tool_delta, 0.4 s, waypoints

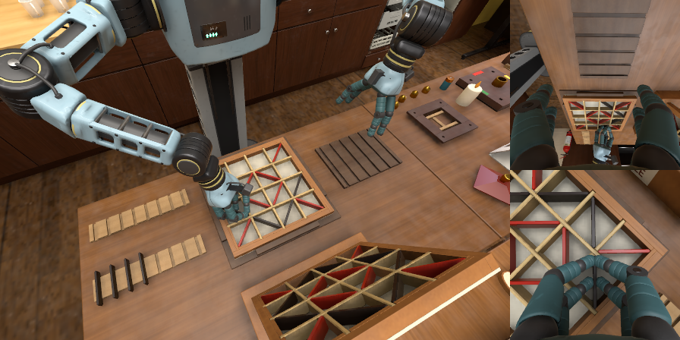R -49 583 261, 36 92 -14, -36 0 -93, 0, tips 19 -6 129, 19 5 128, -19 8 131, -19 -9 131. L 271 450 476, -27 95 -12, 42 0 -91, 112, tips 19 66 131, 19 -66 131, -19 -66 131, -19 66 131. Base. Camera 622, -1 83 56, 100 1 0

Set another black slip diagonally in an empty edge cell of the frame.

R503511474498500504519t500489502i500513503m500508501r500492501 Lt500500500i500500500m500500500r500500500 B500500500
